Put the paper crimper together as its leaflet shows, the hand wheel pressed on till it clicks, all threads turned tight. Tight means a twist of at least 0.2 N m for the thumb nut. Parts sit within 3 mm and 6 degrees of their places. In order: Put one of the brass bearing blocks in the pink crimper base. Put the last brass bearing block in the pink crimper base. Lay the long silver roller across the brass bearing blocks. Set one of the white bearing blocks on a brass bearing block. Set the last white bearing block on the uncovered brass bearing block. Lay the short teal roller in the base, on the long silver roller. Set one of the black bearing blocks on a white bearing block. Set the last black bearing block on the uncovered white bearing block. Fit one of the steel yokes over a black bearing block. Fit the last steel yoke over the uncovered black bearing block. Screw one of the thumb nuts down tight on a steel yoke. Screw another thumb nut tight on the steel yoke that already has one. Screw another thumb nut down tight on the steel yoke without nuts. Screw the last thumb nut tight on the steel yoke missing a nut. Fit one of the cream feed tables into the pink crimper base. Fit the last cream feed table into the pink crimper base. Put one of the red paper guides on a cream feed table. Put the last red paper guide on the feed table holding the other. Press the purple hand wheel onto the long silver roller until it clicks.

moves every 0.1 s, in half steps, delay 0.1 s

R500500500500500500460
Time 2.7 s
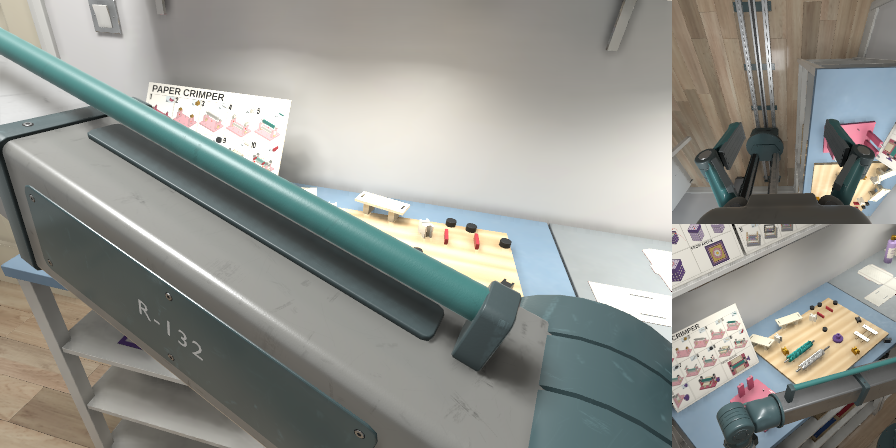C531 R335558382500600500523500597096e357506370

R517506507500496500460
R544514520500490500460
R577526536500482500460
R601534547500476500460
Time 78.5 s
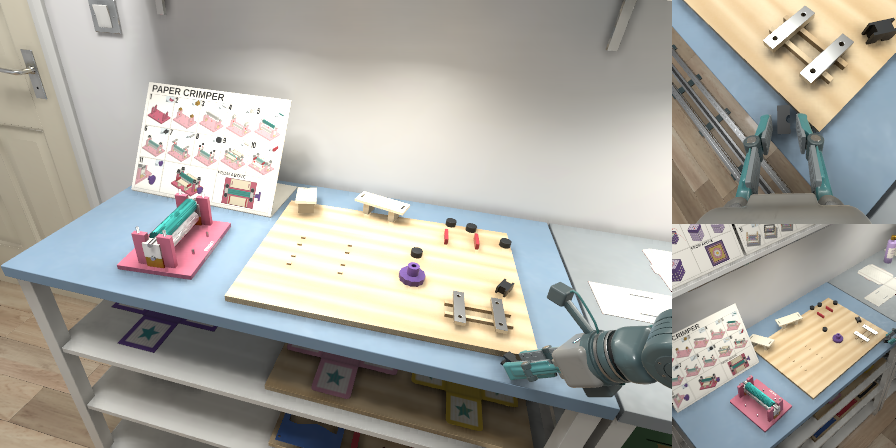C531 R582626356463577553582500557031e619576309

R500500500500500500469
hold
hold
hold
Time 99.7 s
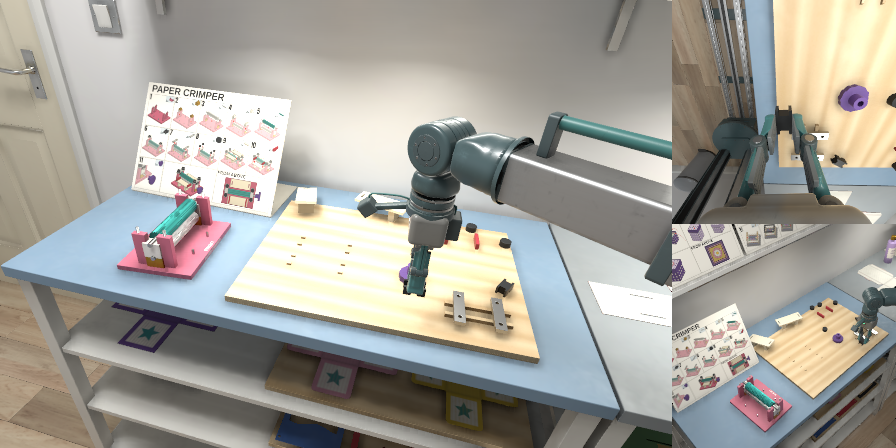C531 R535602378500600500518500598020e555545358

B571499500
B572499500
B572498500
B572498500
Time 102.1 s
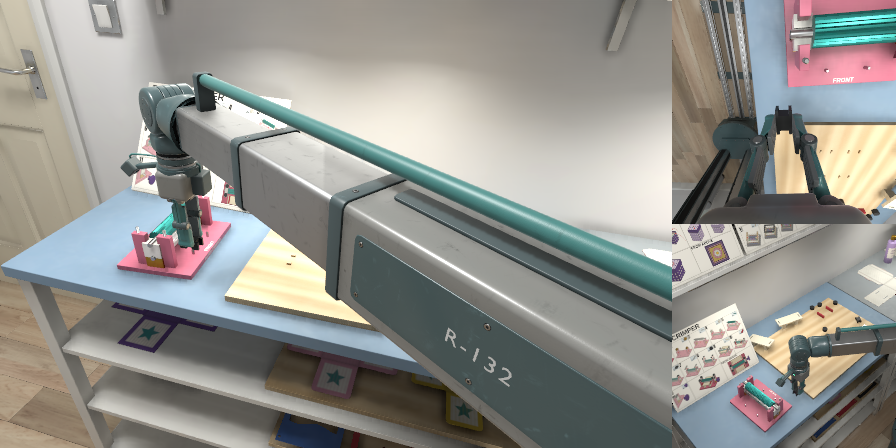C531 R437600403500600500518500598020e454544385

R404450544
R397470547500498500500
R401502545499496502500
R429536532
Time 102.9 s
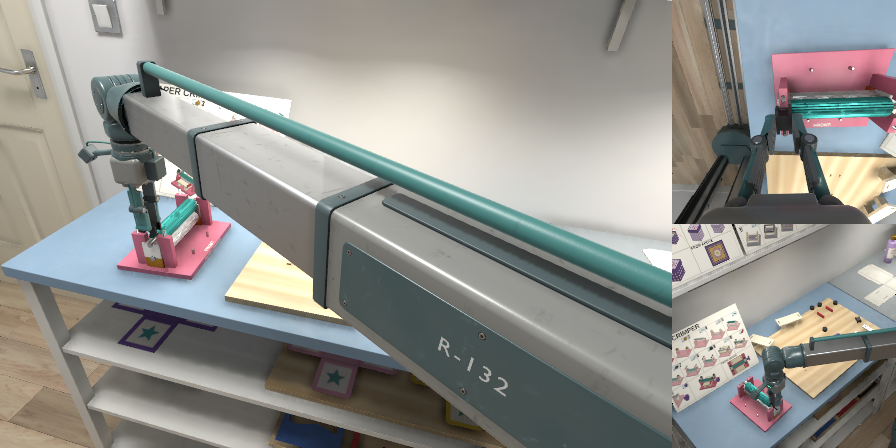C531 R416602413499600499516501599020e434545396

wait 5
R503500499
hold
hold
R500500500
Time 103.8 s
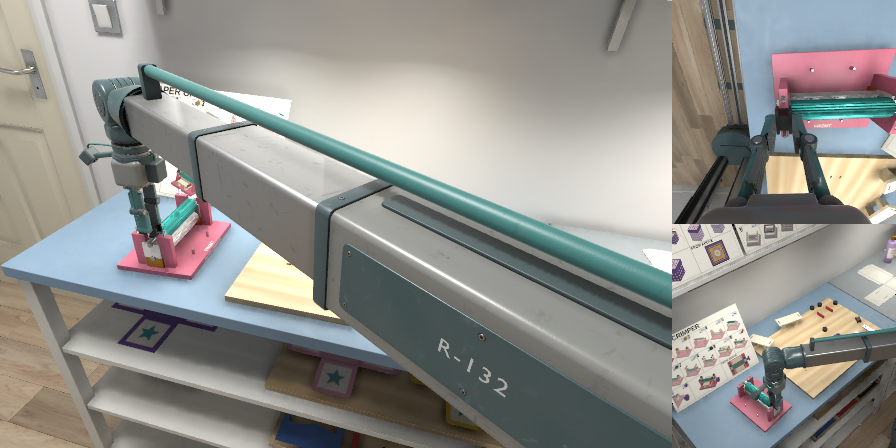C531 R416602413499600499516501599020e434545396

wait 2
R500502500
R500504500499500497500
R499508502
R499510502
R500514500
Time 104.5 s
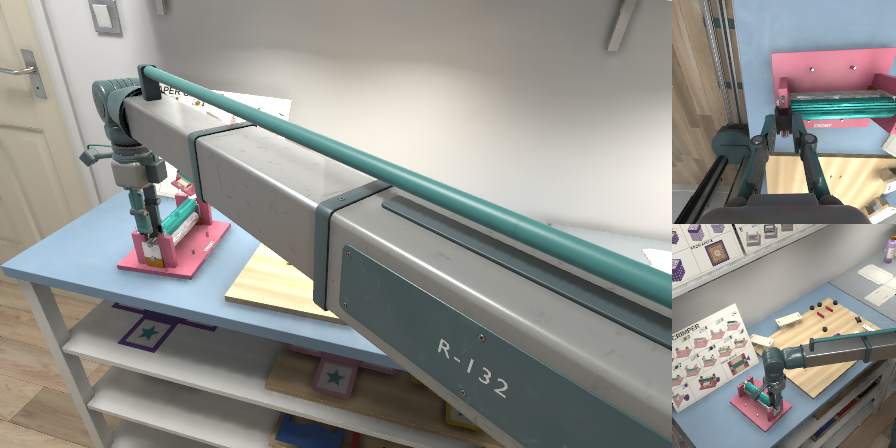C531 R416603413500600499516501599020e434546396

R500514500
R500516500
R500514500
hold
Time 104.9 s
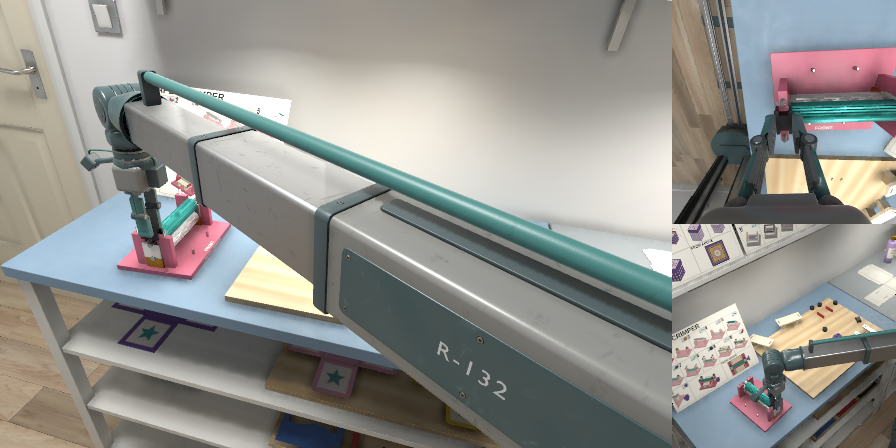C531 R416605413500600499516501599020e433548396

R500504500
hold
hold
R500500500500500500513
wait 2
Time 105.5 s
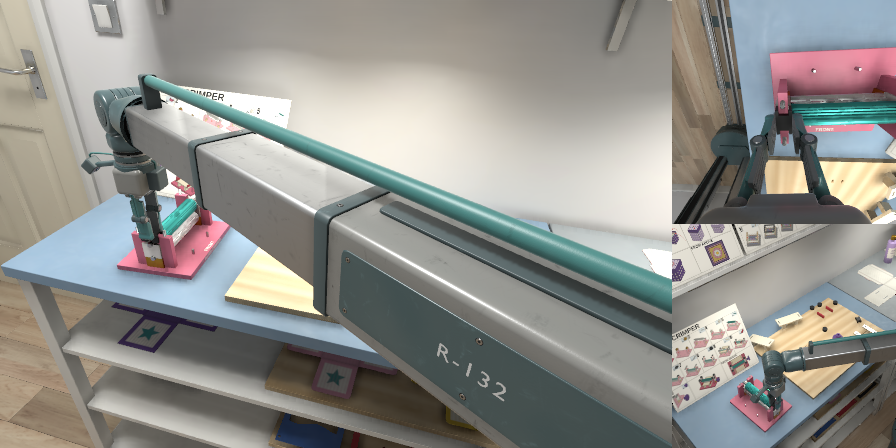C531 R416606413500600499516501599020e433549396

hold
hold
hold
R500492500
R503466499500502500500
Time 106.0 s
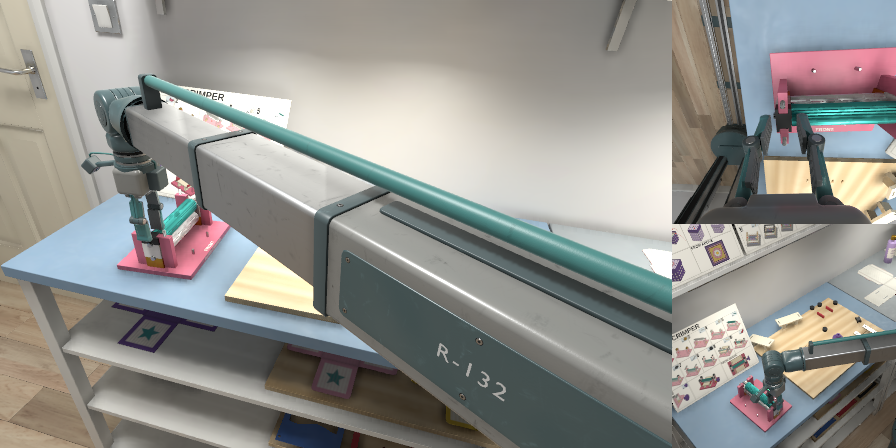C531 R416606413500600499516501599033e433549396

R516438498500506500506
R550428497500518500500
R584440496500530500500
R614466494500540500500
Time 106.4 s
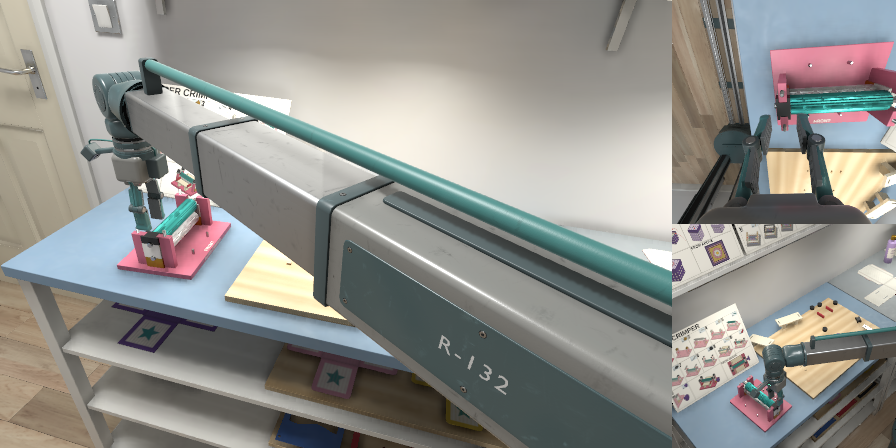C531 R420597413500600499521501598036e439540395

R629492494500546500500
R634506493501548498500
R636512494501550498500
R637514492501550498500
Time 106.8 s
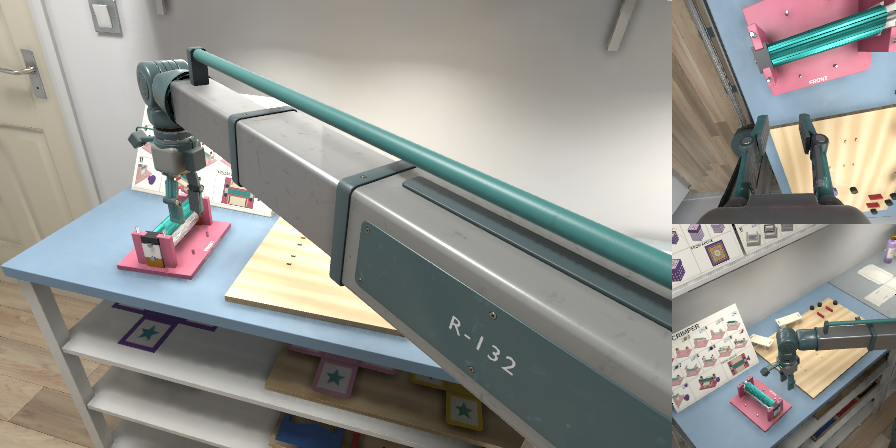C531 R438595412500600499543501590039e454539393

R635514491500548500500
R635514491500548500500
R634514493498548499500
R636514494498550499500
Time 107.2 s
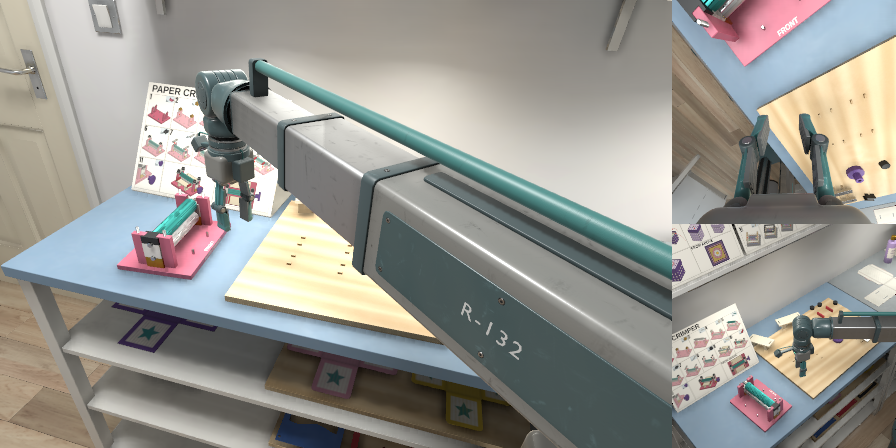C531 R464597410500600499569501573039e481541390

R637514492499548497500
R637514492501548498500
R635514491501548498500
R634514493501550498500
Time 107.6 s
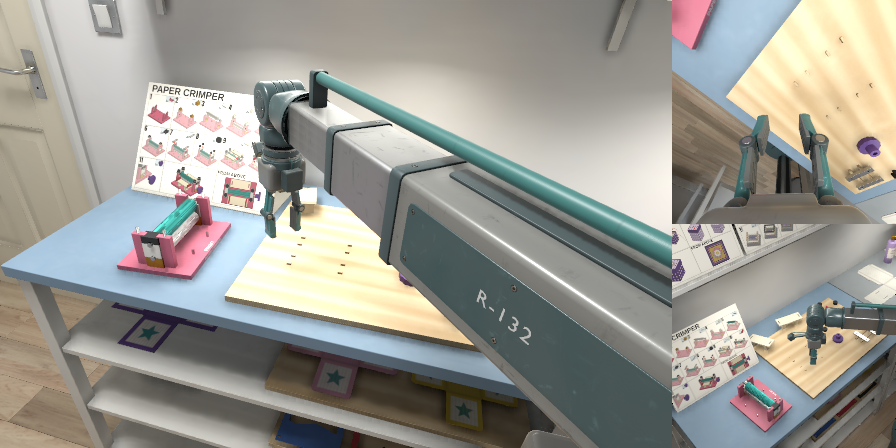C531 R487600409500600499586501551039e501544387

R636514494500550500500
R637514492500548500500
R637514492500548500500
R637514492499548497500
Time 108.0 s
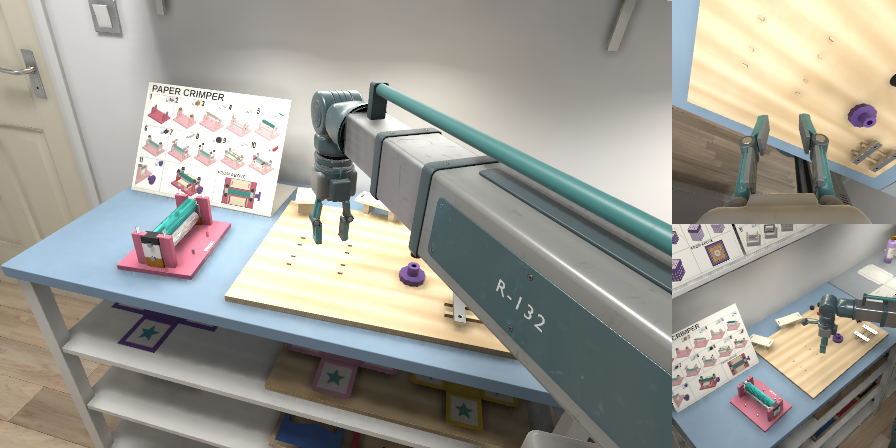C531 R506602408499600499596501528039e516545385

R637514492499550497500
R637514492499550497500
R635514491501548498500
R634514493501548498500
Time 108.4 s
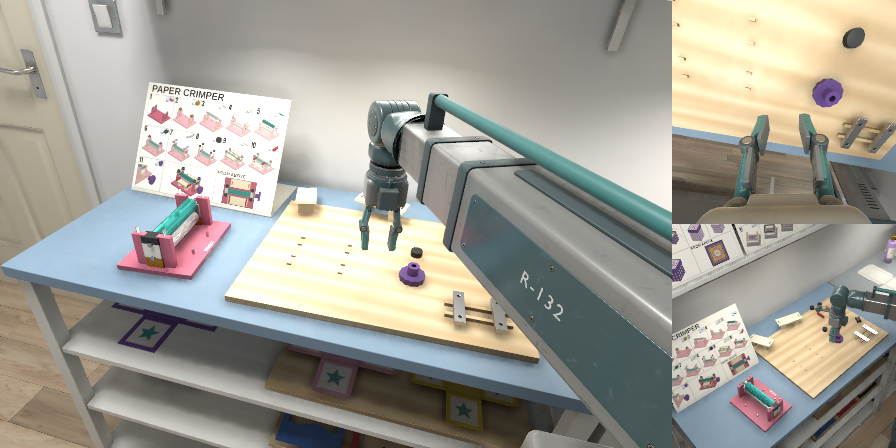C531 R532604406499600499600500496039e540547382

R634514493501548498500
R636514494501548498500
R637514492501548498500
R637514492500548500500
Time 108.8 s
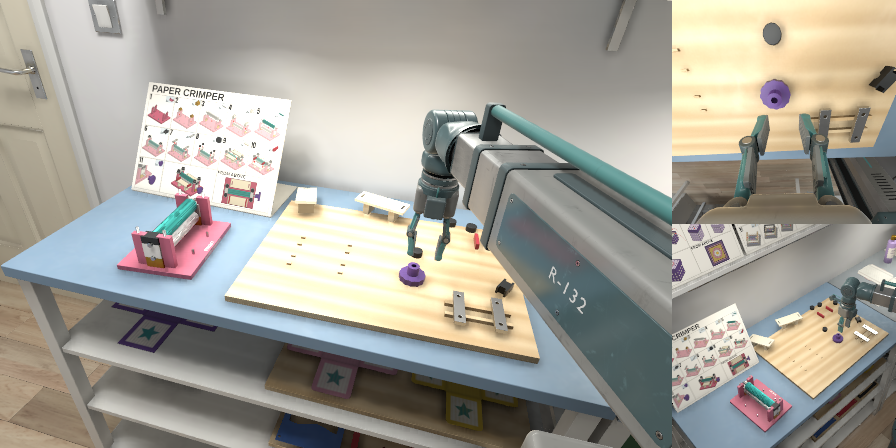C531 R555607405499600500595500469039e559549380

R635514491498550499500
R634514493498548499500
R627512493499546497500
R611510494501540498500
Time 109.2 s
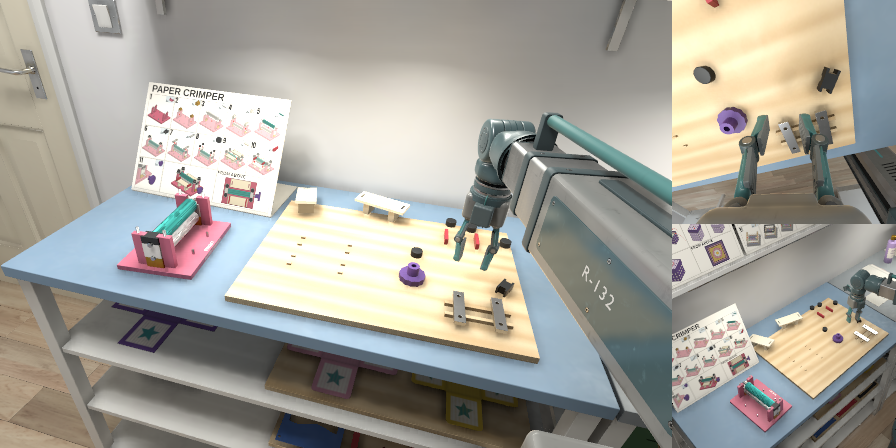C531 R577609403499600499582500443039e577551379

R588508493501532498500
R555506496501520498500
hold
hold
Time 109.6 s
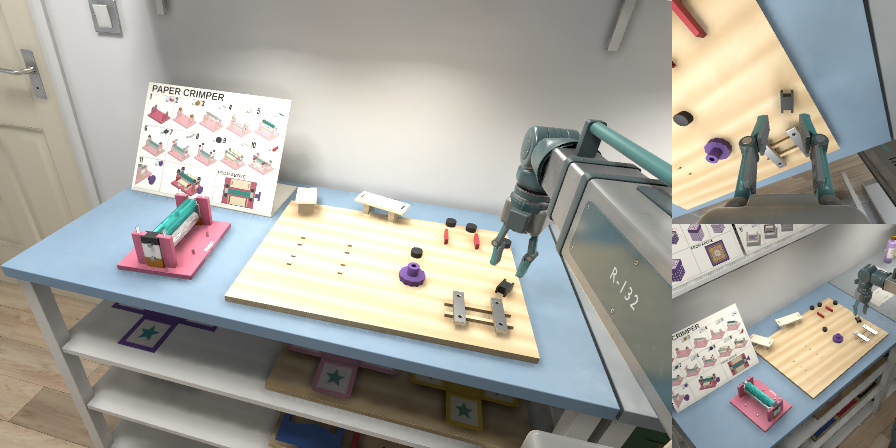C531 R591611402499600500571500430039e587552378

hold
R499502502
R501520503
R501542506
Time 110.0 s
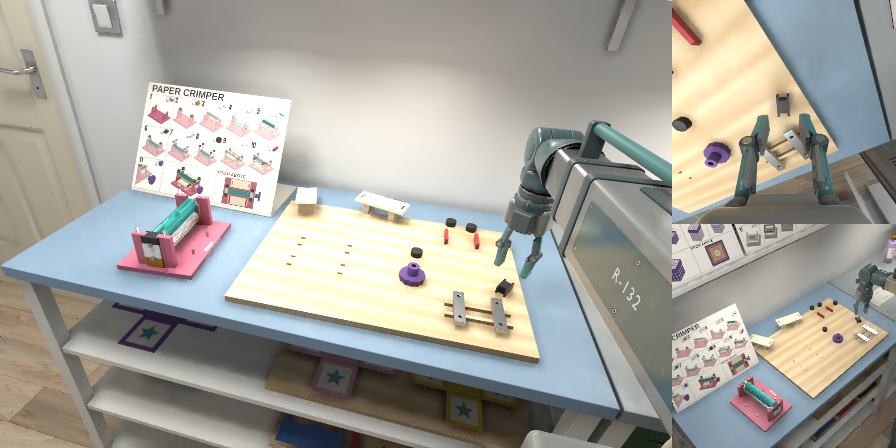C531 R591611403500600500571500430039e586553378

R501556503
R501556503
R500540500
R500524500
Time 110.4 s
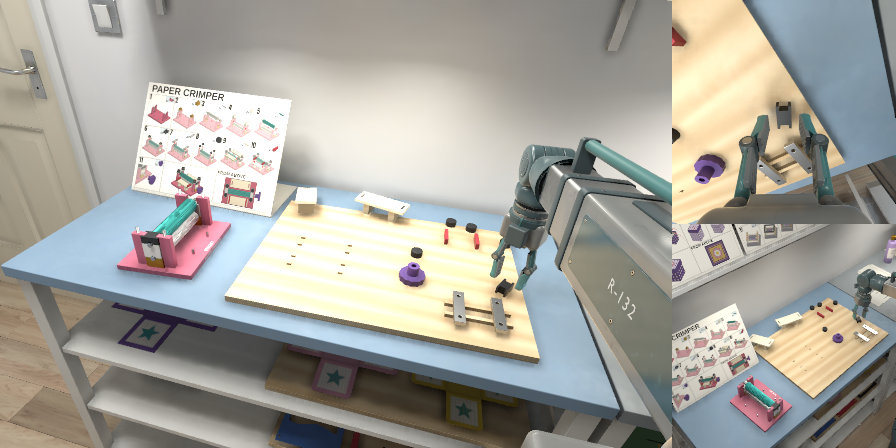C531 R592620403500600500571500430039e587560379

R500512500
hold
hold
R500500500500500500461
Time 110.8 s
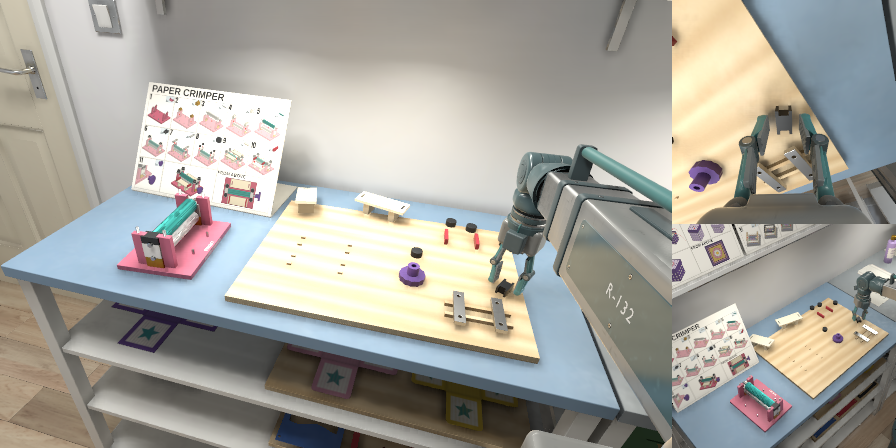C531 R592622403500600500571500430039e587561379

hold
hold
hold
hold
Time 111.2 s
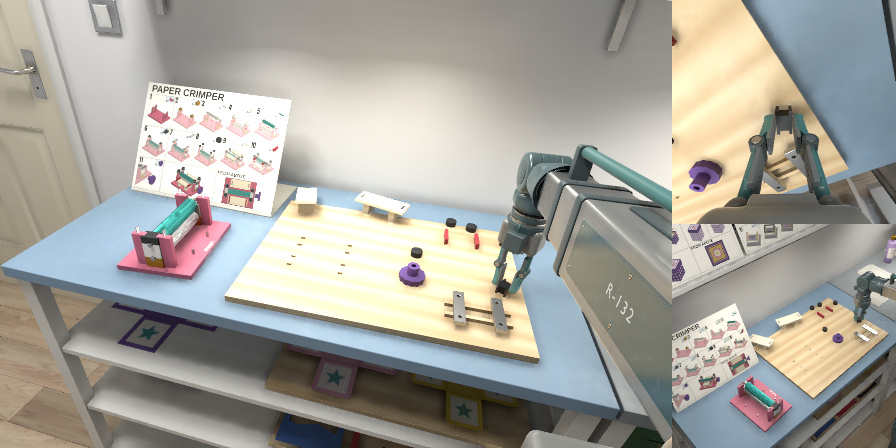C531 R592622403500600500571500430020e587561379

hold
hold
hold
R494466501500498500500
R485436505500494500500
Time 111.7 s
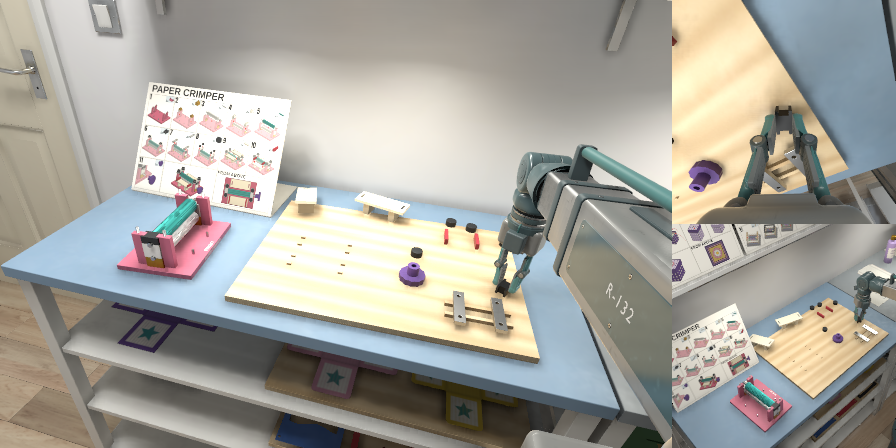C531 R592621403500600500571500430020e587561379

R455416514500484500500
R425422523500472500500
R394444533500460500500
R377466538500454500500
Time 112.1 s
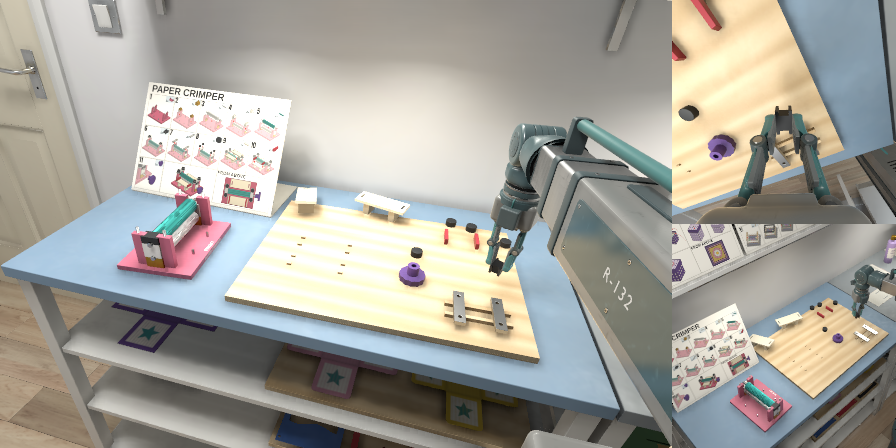C531 R581608406500600500580500440020e578550381

R367480539499450502500
R364486540499450502500
R363488541499450502500
R363488541500450500500
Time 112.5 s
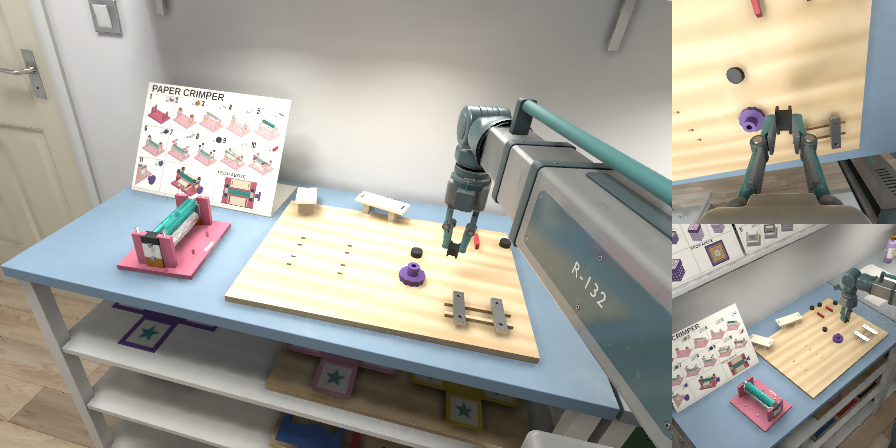C531 R559605413500600500594499465020e560548388

R364488542500450500500
R365488541501450503500
R365488541501450503500
R364488540501448503500
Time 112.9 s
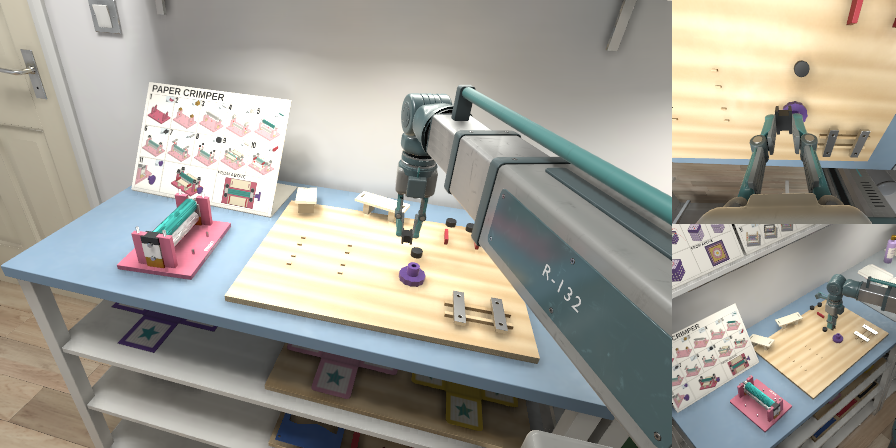C531 R537603420500600500600500493020e541546396

R364488540500448500500
R364488540500450500500
R365488541499450502500
R365488541499450502500
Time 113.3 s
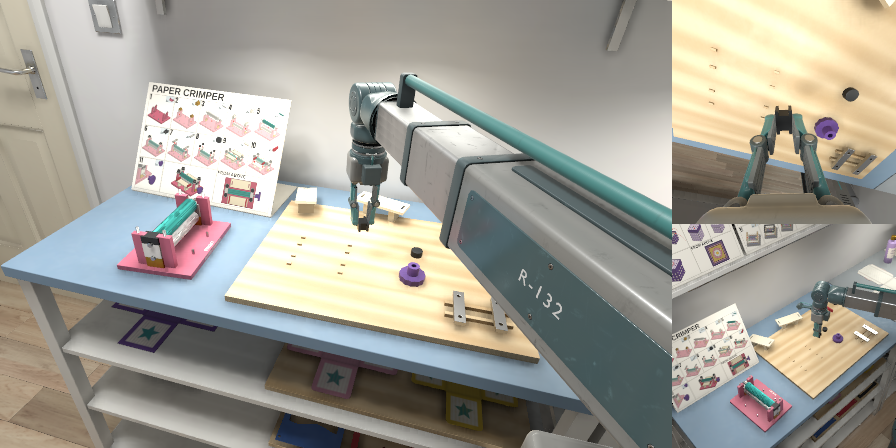C531 R514601427501600500597499522020e521544403

R364488542499450502500
R363488541502450501500
R363488541502450501500
R364488540502450501500
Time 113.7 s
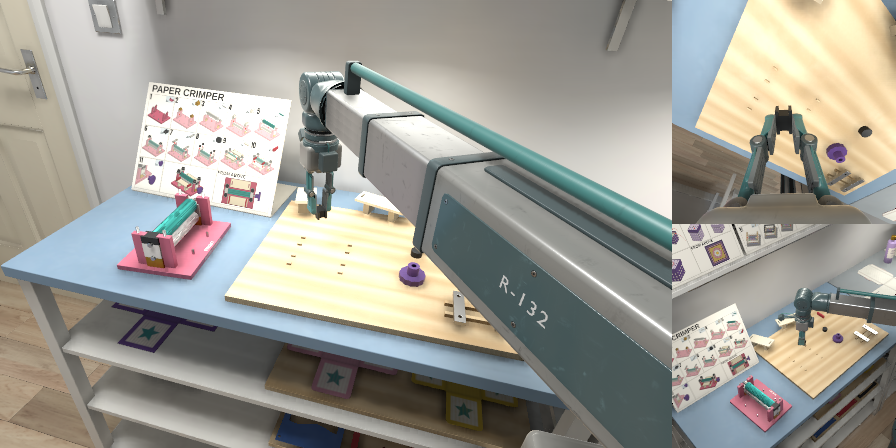C531 R491599434500600500587500550020e501542411

R365488541499450502500
R365488541499450502500
R365488541499450502500
R364488540500450500500
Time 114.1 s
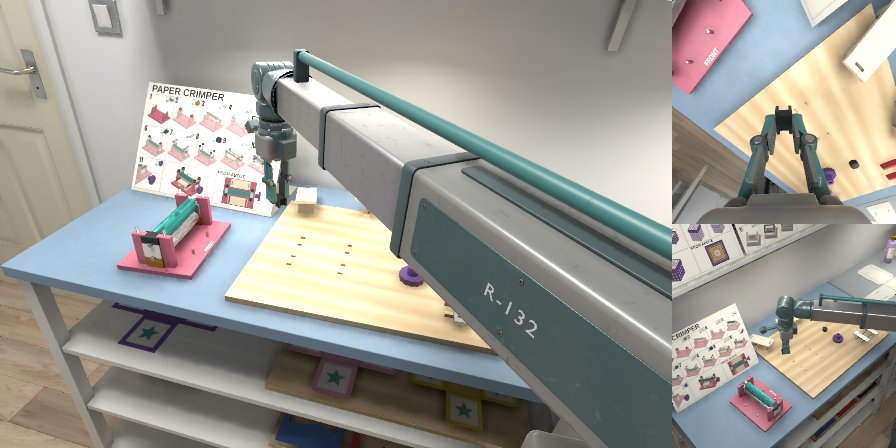C531 R469597441500600499569500572020e481541419

R365488541502450501500
R363488541502450501500
R364488542502450501500
R365490541500450500500
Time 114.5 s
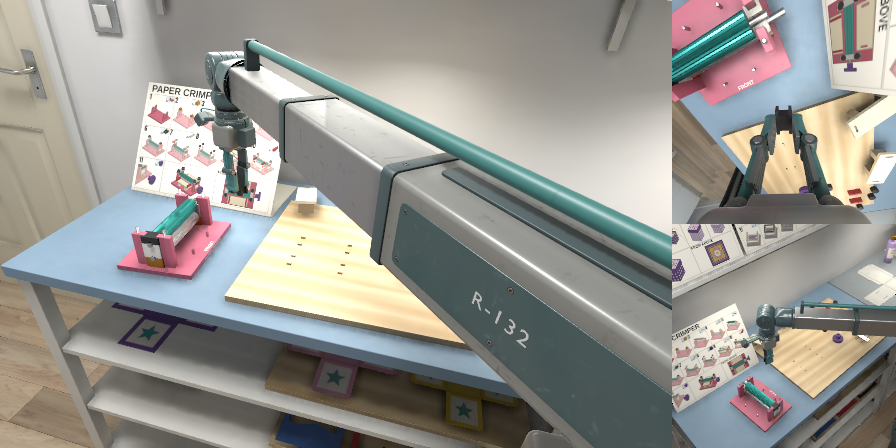C531 R447595448500600500545500589020e460539427

R368500540499450502500
R378514537499454502500
R408538528499466502500
R443554518500480500500
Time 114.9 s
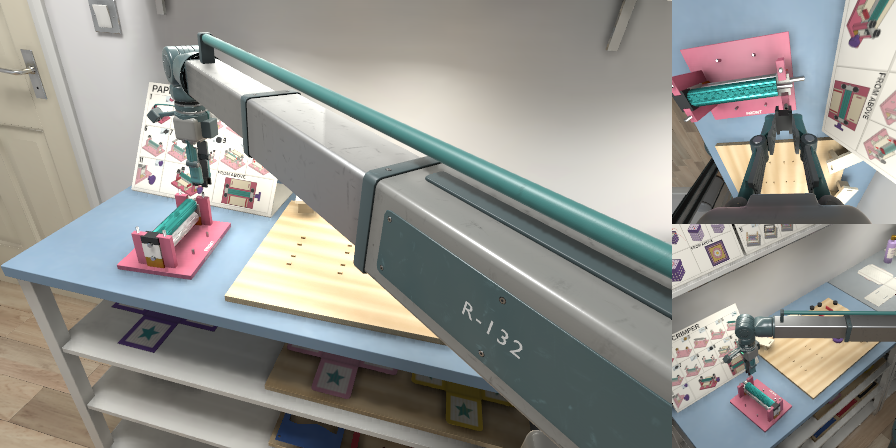C531 R426596455500600499520501598020e441540435

R474546507502490501500
hold
R498508499
hold
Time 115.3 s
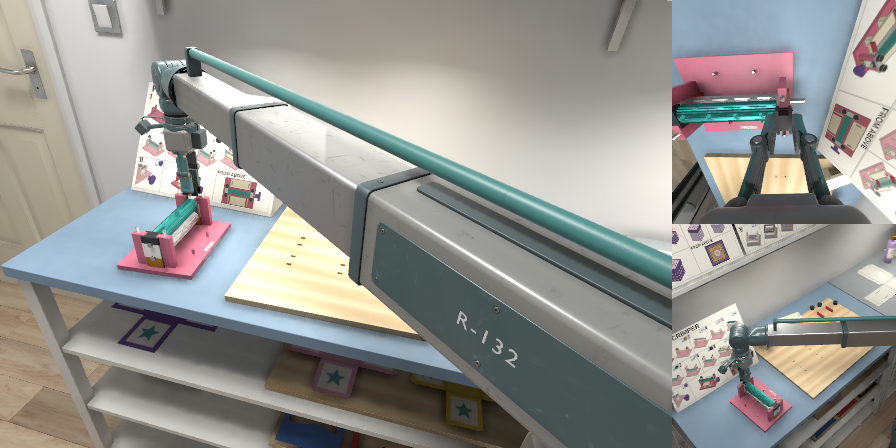C531 R423602455500600500516500599020e438545435

hold
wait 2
R500502500
R500506500498500499500
R500512500
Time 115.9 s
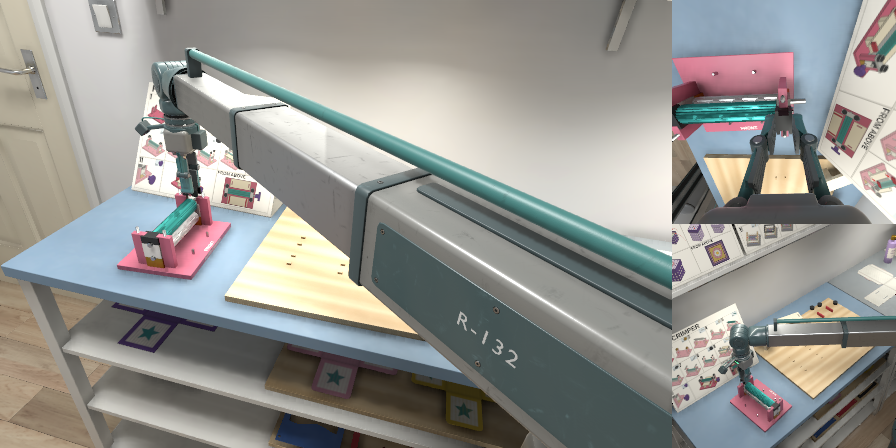C531 R423603455500600500516500599020e438546435

R500514500
R500516500
R500516500
R500514500
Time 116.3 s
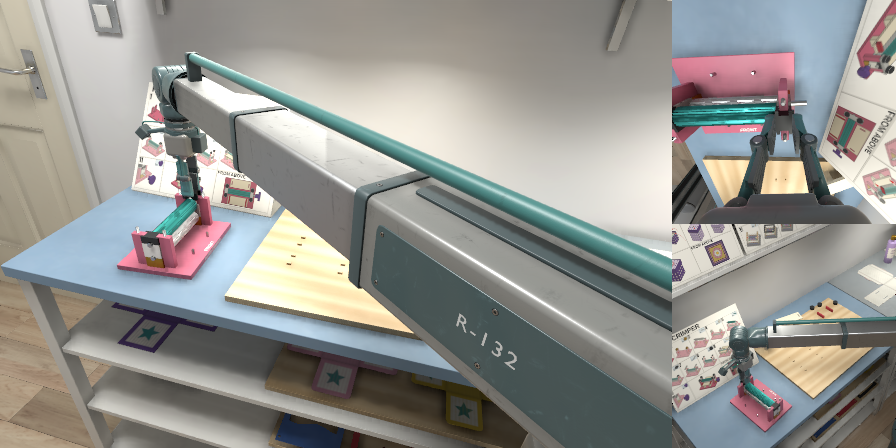C531 R423605455500600499516501599020e437548435

hold
R500504500
hold
hold
R500500500500500500513
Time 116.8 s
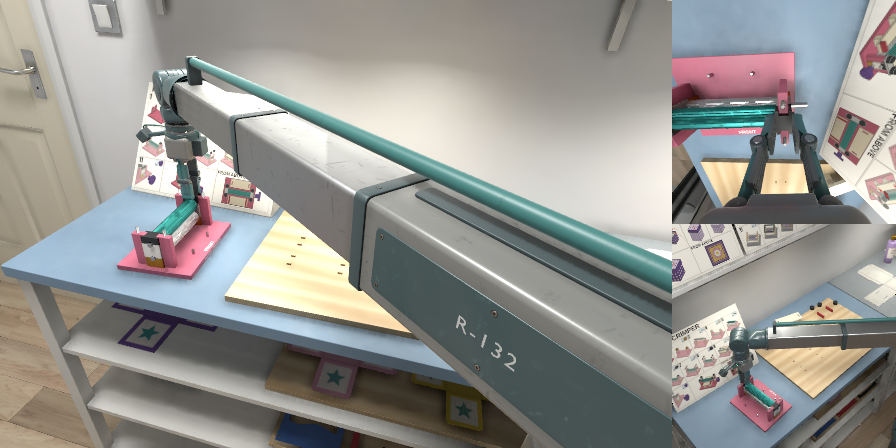C531 R423606455500600499516501599020e437549436

hold
hold
hold
hold
hold
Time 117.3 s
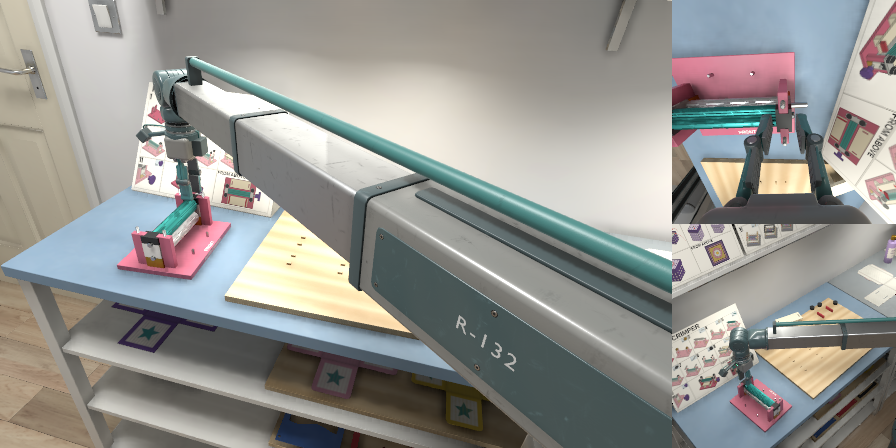C531 R423606455500600499516501599033e437549436

R500492500
R504466498500502500500
R514438493500506500505
R545428479500514500500
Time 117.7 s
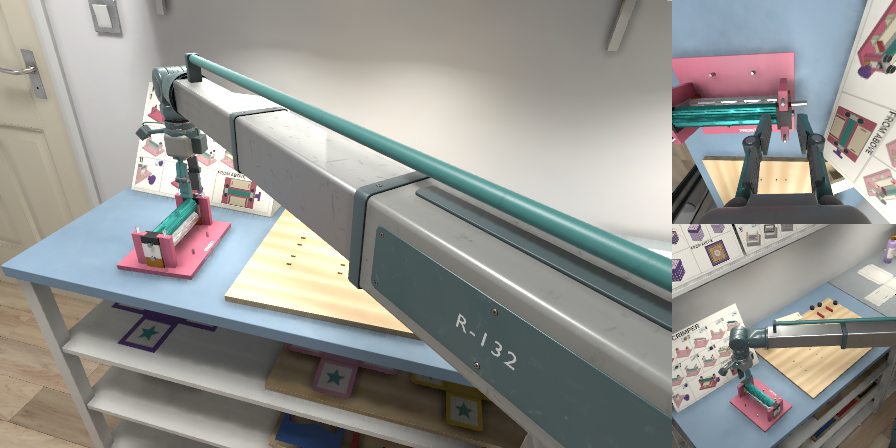C531 R423602455500600499517501599033e438545435

R576440464500526500500
R605468450500534500500
R618494441500540500500
R623510440500540500500
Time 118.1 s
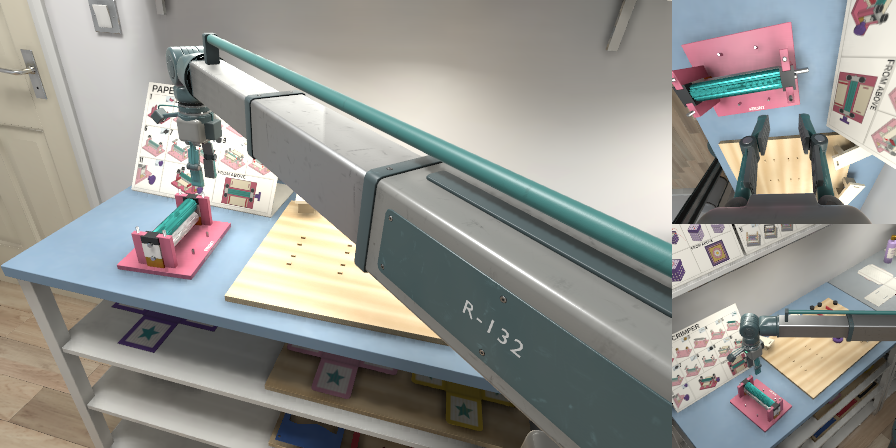C531 R438595448500600499534500594038e452539427

R626516439500542500500
R626516439500542500500
R626516439500542500500
R626516439498542499500
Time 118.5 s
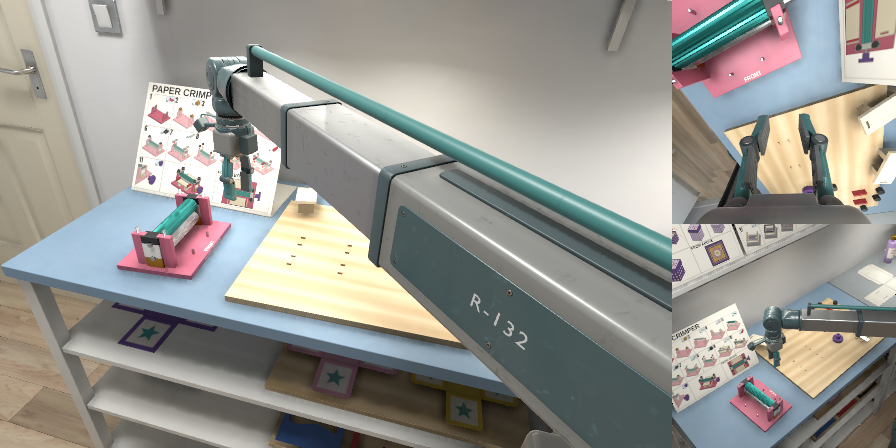C531 R459597438499600500555501583038e472541416

R626516439499542497500
R626516439499542497500
R626516439501542498500
R627516438500542500500
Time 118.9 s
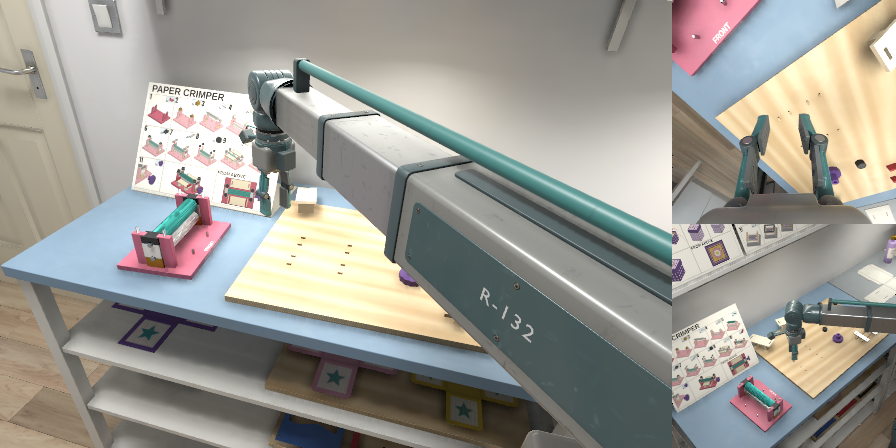C531 R480600427500600500574500568038e491543405

R627516438500542500500
R626516439500540500500
R624516438500540500500
R626516439498542499500
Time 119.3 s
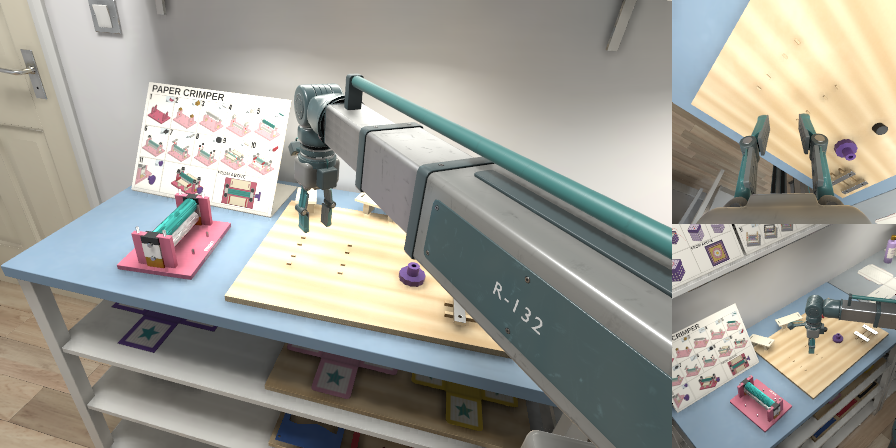C531 R498602418499600500586500551038e506545397

R626516439498542499500
R626516439499542497500
R624516438501542498500
R626516437501542498500
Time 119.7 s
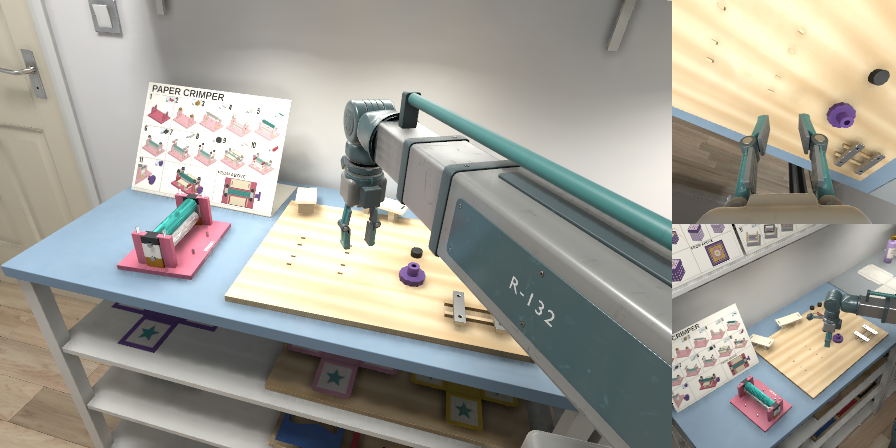C531 R522605407500600500597500526038e529548383

R626516439500542500500
R626516439498542499500
R626516439498542499500
R624516438499540497500
